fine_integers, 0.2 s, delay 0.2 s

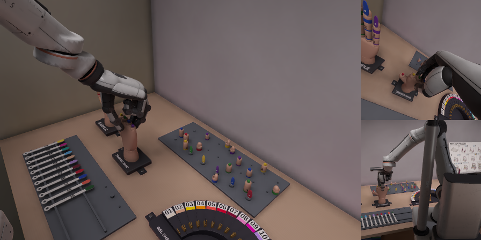R 469 398 153, 1 1 -100, 97 23 1, 22, tips 21 45 177, 33 88 178, 8 89 178, -14 61 80, -31 59 73. Base. Camera 372 -213 548, 34 77 -54, 92 -40 2
46933,39782,15259,19528,24590,270,2244,2083,4457,17683,3295,8781,17793,833,8881,17767,-1447,6101,7969,-3117,5943,7258,0,0,0

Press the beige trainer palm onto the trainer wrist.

46890,39743,15229,19531,24586,233,3916,2084,3551,17589,3300,9653,17749,836,9719,17725,-1397,5751,8419,-3067,5743,7608,-5,-3,0
